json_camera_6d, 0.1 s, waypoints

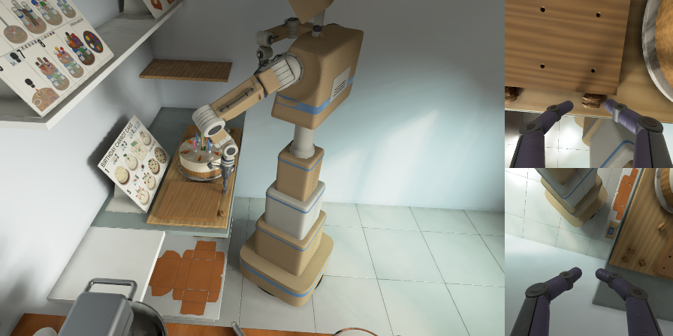R 55 -410 1777, -3 78 62, -98 9 -16, 19, tips 0 -18 146, 0 17 146. L -133 92 1502, -13 78 61, -7 -62 78, 45, tips 0 31 146, 0 -31 147. Base. Camera 1893, 3 -78 -62
{"right": {"position": [0.055, -0.410, 1.777], "rotation": [0.180, 0.616, -0.767, -0.983, 0.086, -0.161], "gripper": 0.019, "thumb": [0.000, -0.018, 0.146], "index": [0.000, 0.017, 0.146]}, "left": {"position": [-0.133, 0.092, 1.502], "rotation": [-0.988, -0.058, -0.141, -0.074, -0.624, 0.778], "gripper": 0.045, "thumb": [0.000, 0.031, 0.146], "index": [0.000, -0.031, 0.147]}, "base": [0.000, 0.000, 0.000]}

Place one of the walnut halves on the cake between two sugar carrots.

{"right": {"position": [0.055, -0.411, 1.777], "rotation": [0.178, 0.619, -0.765, -0.984, 0.094, -0.153], "gripper": 0.019, "thumb": [0.000, -0.018, 0.146], "index": [0.000, 0.018, 0.147]}, "left": {"position": [-0.132, 0.094, 1.503], "rotation": [-0.990, -0.071, -0.122, -0.052, -0.625, 0.779], "gripper": 0.038, "thumb": [0.000, 0.027, 0.145], "index": [0.000, -0.026, 0.146]}, "base": [0.000, 0.000, 0.000]}
